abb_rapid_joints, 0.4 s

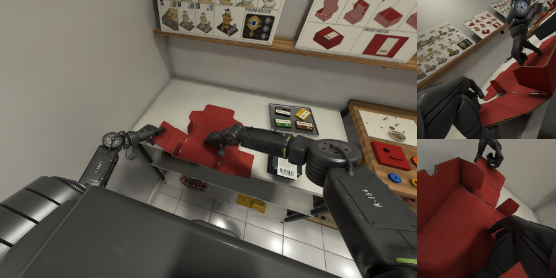R joints 69 4 -108 67 77 -27 -1, 493 125 792, 1 1 -100, 34 94 1, 58, tips 14 -10 102, 13 85 105, 5 37 62, -8 34 56, -18 33 50. L joints -17 32 21 97 -85 50 111, 440 367 845, 43 -27 -86, -73 45 -51, 29, tips 14 -10 91, 13 -68 91, 6 -36 62, -8 -34 55, -18 -33 50. Torso joints 759. Base. Head 18 55. Camera 119 23 1419, 55 18 -82, 31 -95 0
T_ROB_R: MoveAbsJ [68.9,4.3,-108.4,67.4,77.2,-26.7,-1.0], vmax, fine, tool0;
T_ROB_R: g_MoveTo 58.1;
T_ROB_R: Set_thumb [14.2,-9.6,102.4];
T_ROB_R: Set_index [12.6,85.4,104.6];
T_ROB_R: Set_middle [5.4,36.7,62.3];
T_ROB_R: Set_ring [-8.4,33.5,55.8];
T_ROB_R: Set_little [-17.9,32.7,50.4];
T_ROB_L: MoveAbsJ [-17.2,32.0,21.3,97.2,-85.1,49.9,111.0], vmax, fine, tool0;
T_ROB_L: g_MoveTo 28.9;
T_ROB_L: Set_thumb [13.6,-10.4,91.1];
T_ROB_L: Set_index [12.9,-67.8,91.3];
T_ROB_L: Set_middle [5.7,-36.1,62.4];
T_ROB_L: Set_ring [-8.4,-33.7,55.4];
T_ROB_L: Set_little [-18.2,-32.9,50.1];
Set_torso [759.4];
Set_base [0.0,0.0,0.0];
Set_head [18.0,55.0];

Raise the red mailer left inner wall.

T_ROB_R: MoveAbsJ [68.1,4.0,-108.7,66.4,77.4,-26.6,-1.6], vmax, fine, tool0;
T_ROB_R: g_MoveTo 42.8;
T_ROB_R: Set_thumb [15.9,-6.1,103.1];
T_ROB_R: Set_index [13.6,75.4,107.6];
T_ROB_R: Set_middle [5.4,37.2,62.5];
T_ROB_R: Set_little [-17.8,32.6,50.6];
T_ROB_L: MoveAbsJ [-15.2,39.9,15.1,111.8,-96.7,50.7,133.8], vmax, fine, tool0;
T_ROB_L: g_MoveTo 27.9;
T_ROB_L: Set_thumb [13.0,-11.3,90.9];
T_ROB_L: Set_index [13.5,-67.5,91.3];
T_ROB_L: Set_middle [5.7,-36.1,62.5];
T_ROB_L: Set_ring [-8.3,-33.6,55.2];
T_ROB_L: Set_little [-17.7,-32.9,49.3];
Set_torso [758.5];
Set_base [0.1,0.0,0.0];
